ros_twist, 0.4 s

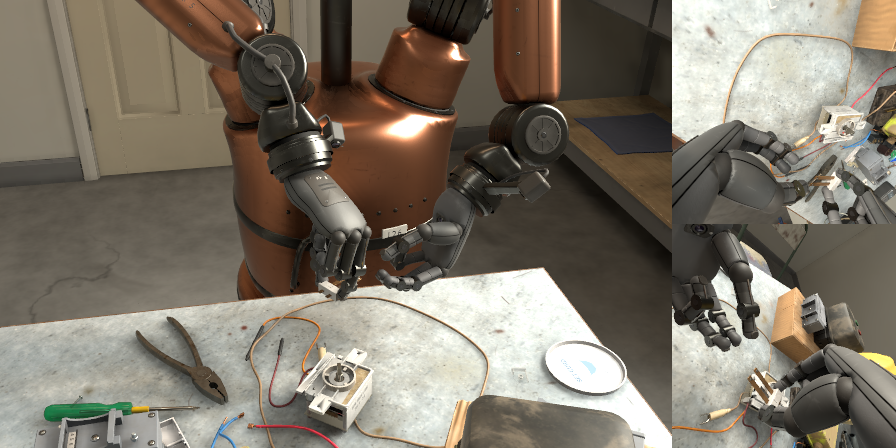R 526 -101 104, 11 -14 -98, 84 54 2, 10, tips 13 23 105, 13 54 106, 6 38 54, -8 35 48. L 497 -34 98, 33 -94 0, 0 0 100, 17, tips 13 -25 105, 20 -54 105, 5 -54 105, -8 -34 56. Camera 1094 -199 519, -85 15 -51, 18 98 0

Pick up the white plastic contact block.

right_twist: {linear: {x: -0.002, y: 0.008, z: 0.005}, angular: {x: 0.00, y: 0.00, z: -0.08}}
right_gripper: {position: 0.000}
right_thumb: {thumb_x: 0.000, thumb_y: 0.000, thumb_z: 0.000}
right_index: {index_x: 0.000, index_y: 0.000, index_z: 0.000}
right_middle: {middle_x: 0.000, middle_y: 0.000, middle_z: 0.000}
right_ring: {ring_x: 0.000, ring_y: 0.000, ring_z: 0.000}
left_twist: {linear: {x: 0.001, y: -0.004, z: -0.001}, angular: {x: 0.00, y: 0.00, z: 0.00}}
left_gripper: {position: 0.017}
left_thumb: {thumb_x: 0.000, thumb_y: 0.000, thumb_z: 0.000}
left_index: {index_x: 0.000, index_y: 0.000, index_z: 0.000}
left_middle: {middle_x: 0.000, middle_y: 0.000, middle_z: 0.000}
left_ring: {ring_x: 0.000, ring_y: 0.000, ring_z: 0.000}
